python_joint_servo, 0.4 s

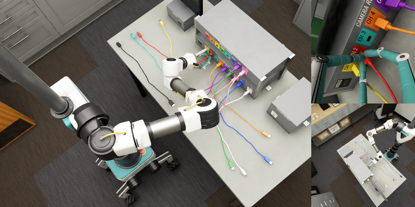R joints 86 23 -125 106 13 -70 -58, 691 -10 54, 81 1 -58, -58 7 -81, 4, tips 0 -2 195, 11 2 198, -11 5 199. Torso joints 396. Base. Camera 144 -611 1428, 11 38 -92, 79 -60 -15
arm.servo_j([1.495, 0.410, -2.183, 1.848, 0.226, -1.226, -1.006])
arm.gripper.move(0.004)
arm.move_thumb(0.000, -0.002, 0.195)
arm.move_index(0.011, 0.002, 0.198)
arm.move_middle(-0.011, 0.005, 0.199)
torso.move(0.396)
base.move(0.000, 0.000, 0.000)

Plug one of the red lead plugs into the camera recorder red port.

arm.servo_j([1.495, 0.407, -2.181, 1.827, 0.226, -1.211, -1.010])
arm.gripper.move(0.020)
arm.move_thumb(0.000, 0.009, 0.191)
arm.move_index(-0.017, -0.010, 0.185)
arm.move_middle(0.017, -0.011, 0.185)
